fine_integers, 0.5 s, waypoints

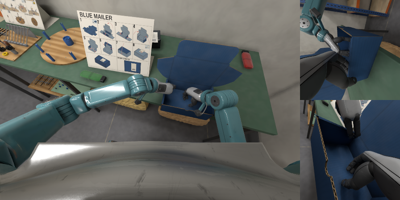R 393 -211 818, -1 0 -100, 93 38 -1, 30, tips 15 24 125, 21 69 126, 5 69 125. L 459 -83 873, 69 -16 -71, 23 97 0, 17, tips 13 -32 124, 21 -64 124, 4 -63 124. Base. Head 0 63. Camera 121 1 1368, 45 0 -89, 0 -100 0
39272,-21058,81788,-17457,-26034,113,2959,1499,2438,12506,2096,6854,12558,458,6940,12506,45879,-8260,87256,2705,23445,-1153,1670,1348,-3204,12374,2104,-6398,12421,427,-6349,12435,0,0,0,6,11002

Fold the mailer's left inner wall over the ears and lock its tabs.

39238,-19656,82436,-17373,-25950,449,2770,1534,2467,12441,2138,6488,12452,461,6951,12506,46318,-5337,92149,1929,25563,-2278,3270,1428,-2318,12470,2103,-7179,12522,429,-7062,12540,-16,-13,-1,0,10986
